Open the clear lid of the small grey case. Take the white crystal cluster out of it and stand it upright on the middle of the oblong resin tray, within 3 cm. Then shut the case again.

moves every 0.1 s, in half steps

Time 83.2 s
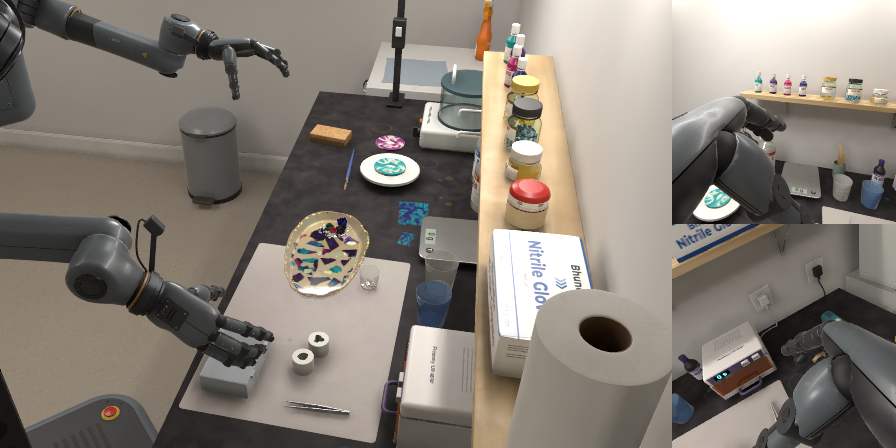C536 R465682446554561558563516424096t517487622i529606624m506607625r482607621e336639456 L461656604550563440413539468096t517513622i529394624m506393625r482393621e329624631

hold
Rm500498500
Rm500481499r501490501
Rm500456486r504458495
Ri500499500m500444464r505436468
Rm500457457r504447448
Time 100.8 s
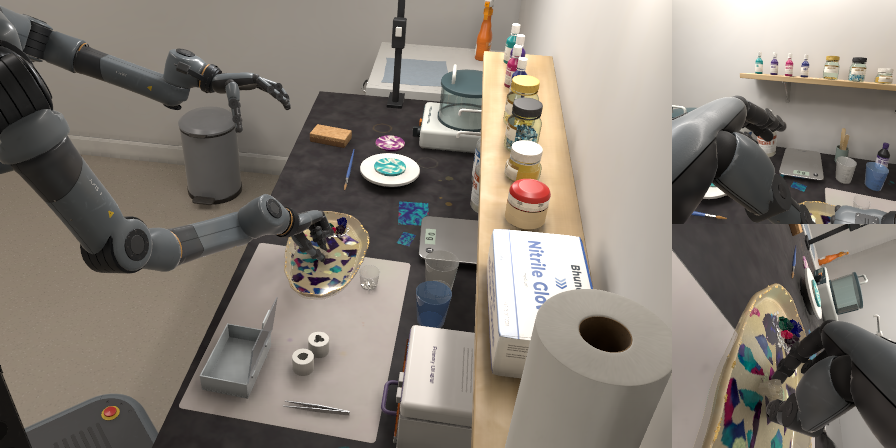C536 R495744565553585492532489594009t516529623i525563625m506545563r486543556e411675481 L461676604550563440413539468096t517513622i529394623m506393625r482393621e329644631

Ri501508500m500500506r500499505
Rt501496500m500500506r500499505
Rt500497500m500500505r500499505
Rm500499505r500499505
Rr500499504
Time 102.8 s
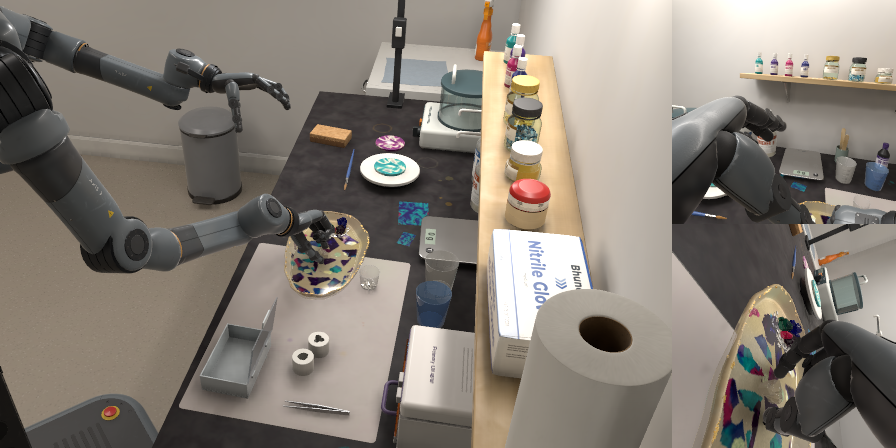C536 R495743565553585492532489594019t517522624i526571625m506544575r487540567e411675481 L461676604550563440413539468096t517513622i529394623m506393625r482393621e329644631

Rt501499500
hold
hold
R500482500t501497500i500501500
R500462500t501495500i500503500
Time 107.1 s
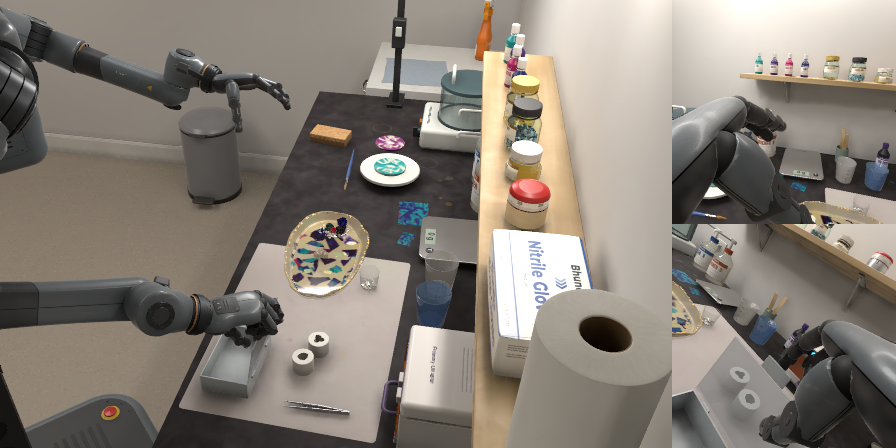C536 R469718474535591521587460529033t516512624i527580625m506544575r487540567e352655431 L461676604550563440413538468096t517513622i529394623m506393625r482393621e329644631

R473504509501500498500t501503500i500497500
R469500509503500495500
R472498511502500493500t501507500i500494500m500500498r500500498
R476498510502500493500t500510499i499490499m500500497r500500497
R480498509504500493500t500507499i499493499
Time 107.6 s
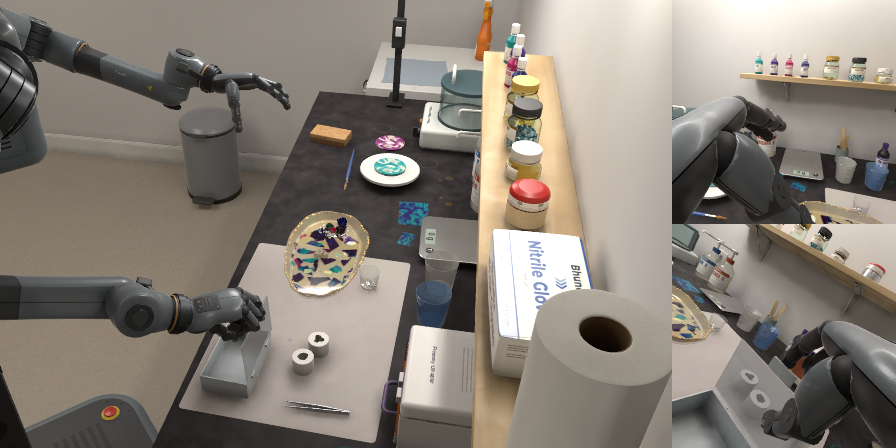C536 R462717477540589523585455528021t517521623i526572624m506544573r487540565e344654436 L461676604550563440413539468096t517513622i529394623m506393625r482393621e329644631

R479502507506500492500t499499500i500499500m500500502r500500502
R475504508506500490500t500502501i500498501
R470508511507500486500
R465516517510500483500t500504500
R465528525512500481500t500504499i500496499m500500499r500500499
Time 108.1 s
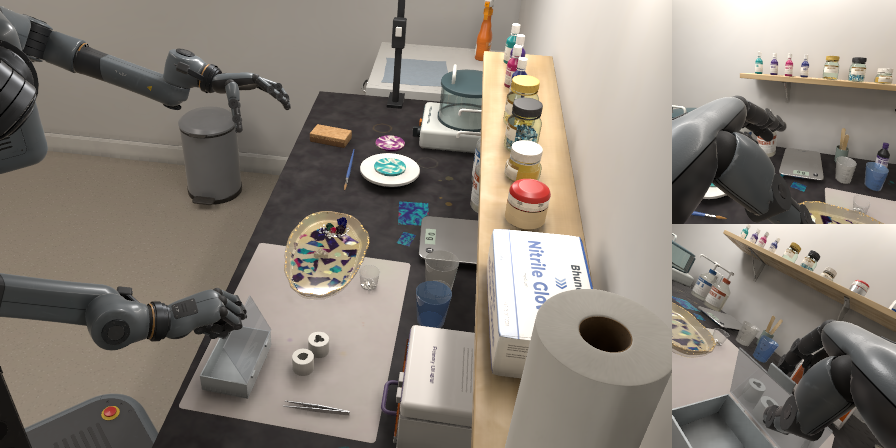C536 R454720481550581530578443524016t517524624i525569625m506544575r487540567e337653444 L461676604550563440413539468096t517513622i529394623m506393625r482393621e329644631

R468536528514500480500t500505499i500494499
R469542524513500478500t500503499i500497499
R471542515511500479500t500498500i500503500
R475538508510500483500t500492501i501509501m500500501r500500501
R483534504509500487500t500495501i501506501
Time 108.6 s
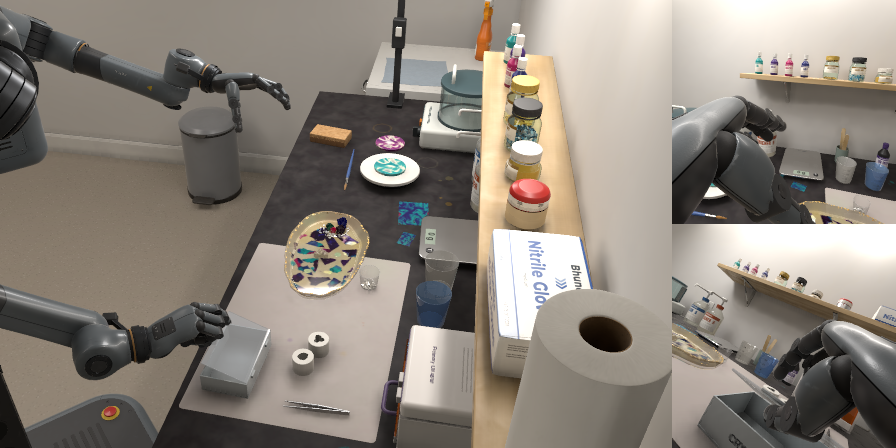C536 R447730486564567538566427516018t517522623i526570625m506544574r487540566e336658453 L461676604550563440413539468096t517513622i529394623m506393625r482393621e329644631

R488532503504500493500t500492501i501508501
R495530503501500498500t500498500i500502500
R499526502502500500500t500492500i501505500
R500524502t499491501i500500499
R502524501t499481502i501504500
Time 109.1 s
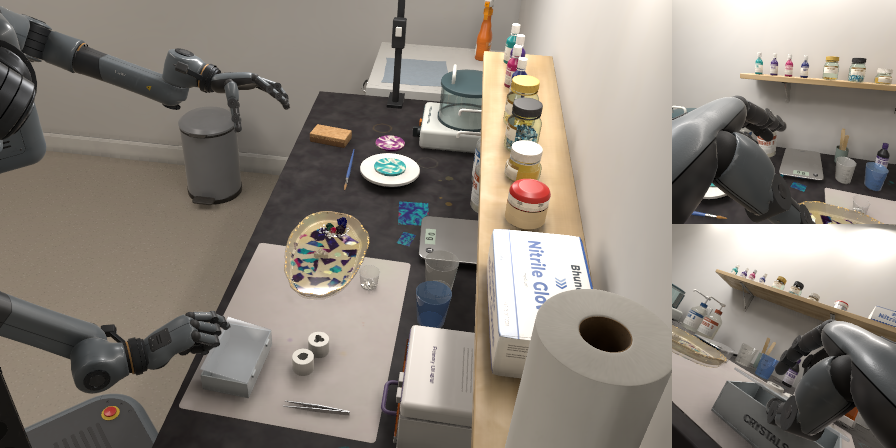C536 R445735487566563540564424514012t518531621i526575625m506544575r487540567e340661454 L460676604550563440413539468096t517513622i529394623m506393625r482393621e329644631

R502524501i500501500e514508490
R499522502t498470502i500504500e509502486
R489516505t497469503i500499500e500498490
R477506508t497460502i500503500e489488490
R473484509t499483500i500501500e482476484
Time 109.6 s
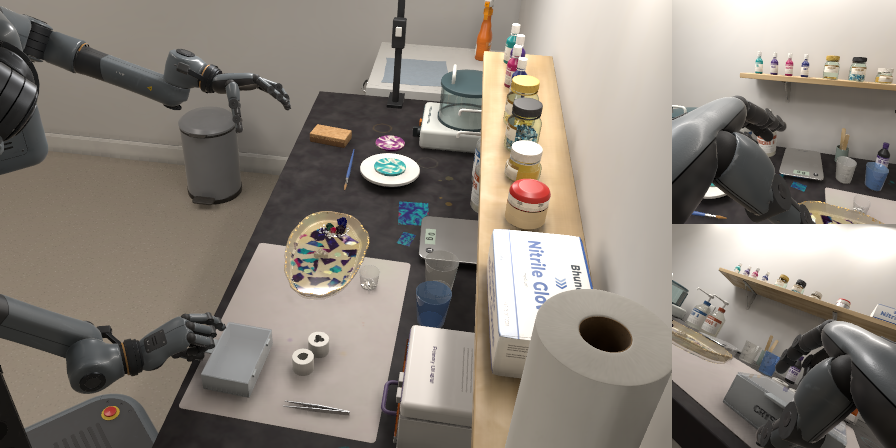C536 R443737488566564540564425515039t516505624i526578625m506544575r487540567e340660451 L461676604550563440413538468096t517513622i529394623m506393625r482393621e329644632

R475458506t501501500i501506500e473464474
R481440507t501507500i501507500e473458465
R485434506e475454463
R489436505t500501500i500505500e479454464
R493448504t500499500e486462468
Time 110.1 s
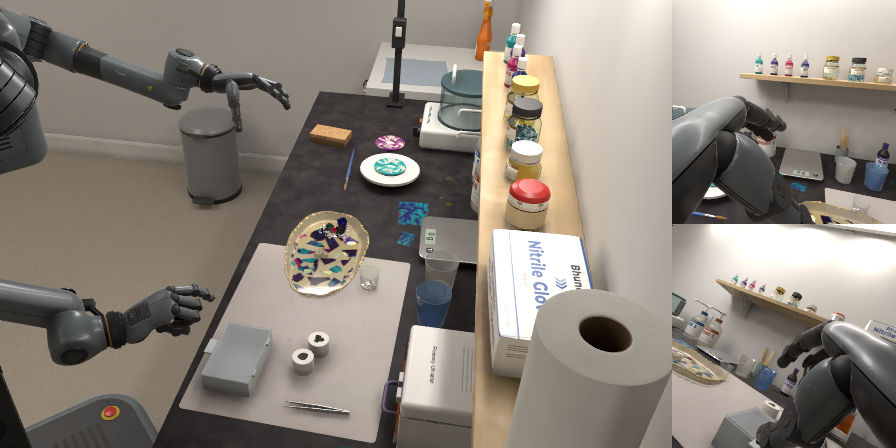C536 R437722489566564540565425515043t517506623i527586625m506544575r487540567e333648443 L461676604550563440413539468096t517513622i529394623m506393625r482393621e329644632

R495462503e492472475
R497478503e497484486
hold
hold
hold
R500500498
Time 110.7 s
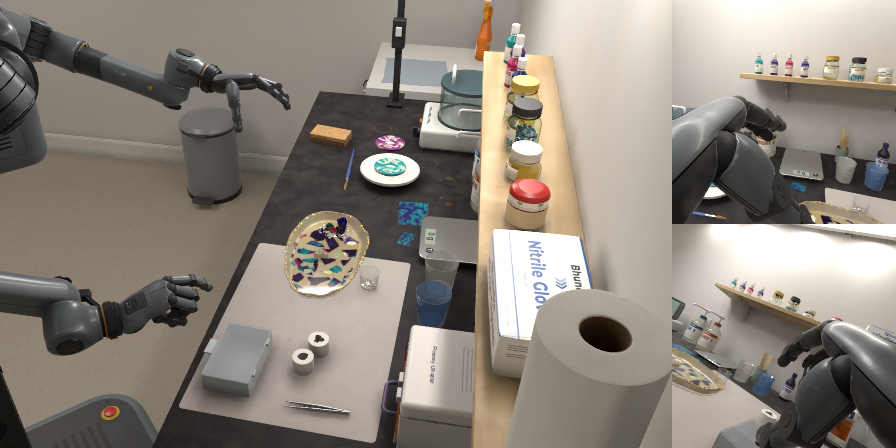C536 R437716490566564540564425515044t517505623i527588625m506544575r487540567e332645439 L461676604550563440413539468096t517513622i529394623m506393625r482393621e329644631

hold
hold
hold
hold
hold
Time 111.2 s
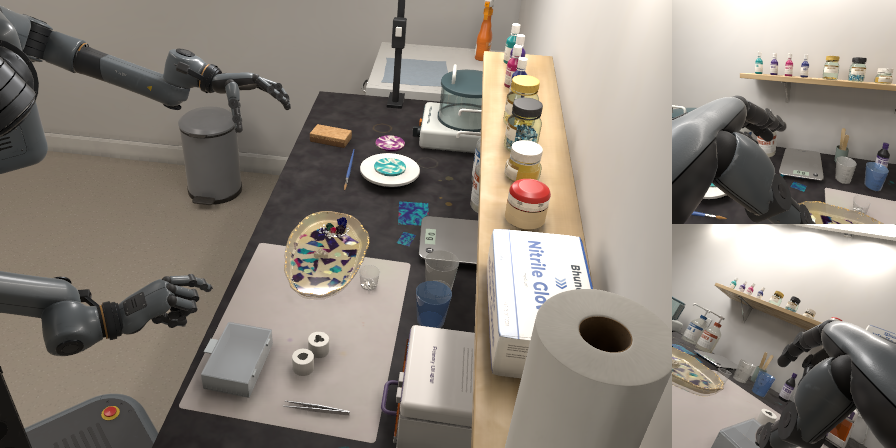C536 R436716490566564540564425515044t517505623i527588625m506544575r487540567e332644439 L461676604550563440413539468096t517513622i529394623m506393625r482393621e329644631

hold
hold
hold
hold
hold
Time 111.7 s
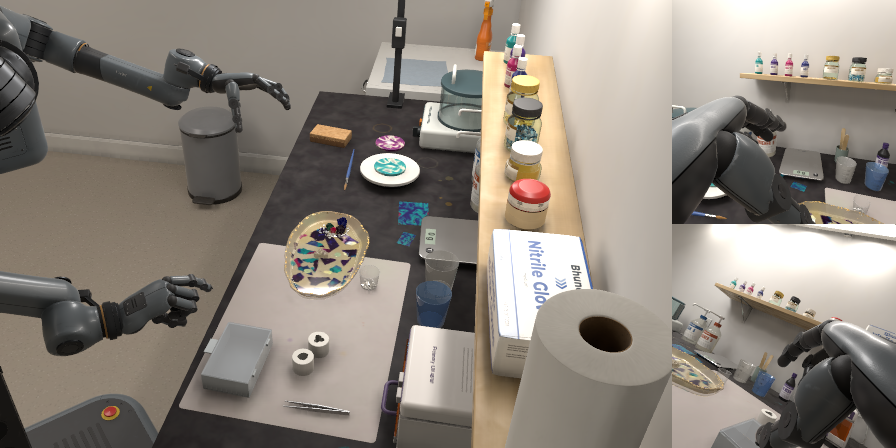C536 R436716490566564540564425515044t517505623i527588625m506544575r487540567e332644439 L461676604550563440413539468096t517513622i529394623m506393625r482393621e329644631

done
